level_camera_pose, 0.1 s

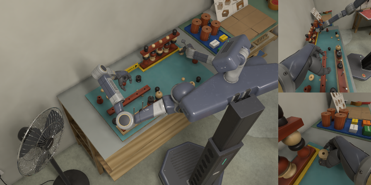R 353 1590 1528, -48 77 42, 66 0 75, 27, tips 15 17 125, 15 75 126, 6 43 74, -10 41 66, -21 39 59. L -60 1319 974, 35 91 -21, -52 1 -85, 32, tips 15 -14 125, 15 -79 126, 6 -44 74, -10 -40 66, -22 -39 60. Base. Camera 1650, 1 82 57, 100 -1 0
R588898632452577542566500575027t500500500i500500500m500500500r500500500l500500500 L485830494535591479448501415032t500500500i500500500m500500500r500500500l500500500 B500500500

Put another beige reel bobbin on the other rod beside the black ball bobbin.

R588898632452577542566500575020t500505500i500496500l500500499 L485830493535591479448501415032
